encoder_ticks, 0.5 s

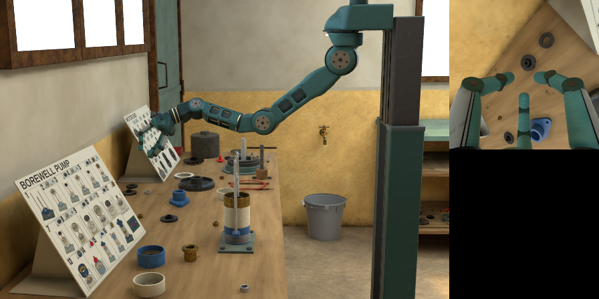R joints 13 44 62 42 -42 138, 774 -69 155, 54 14 -83, -80 -21 -56, 35, tips 0 -26 152, 22 13 152, -22 13 152. Torso joints 632. Base. Camera 330 1911 565, 8 -98 -20, -100 -8 -2
2194,2554,2750,2524,1568,3621,35,0,-26,152,22,13,152,-22,13,152,632,0,0,2048

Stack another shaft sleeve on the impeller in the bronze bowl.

2194,2556,2760,2516,1560,3632,36,0,-26,152,23,13,152,-22,13,152,578,0,0,2048
